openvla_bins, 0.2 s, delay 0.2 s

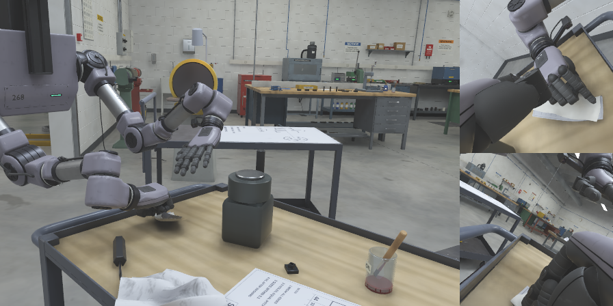R -192 168 1048, 22 74 63, 61 -61 51, 0, tips 21 44 80, 20 46 124, 5 43 75, -11 40 66, -27 38 60. L -83 61 1079, 6 100 7, 43 -9 90, 42, tips 55 -91 68, 30 -143 97, 5 -153 102, -20 -145 97, -44 -122 85. Base. Camera 1267, 3 -97 -23

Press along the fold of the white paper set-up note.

128 129 128 128 128 128 0 128 128 128 128 129 129 128 128 128 128 128 128 128 128 128 128 128 128 128 128 128 110 127 128 128 128 128 128 128 128 128 128 128 128 128 128 128 128 128 128
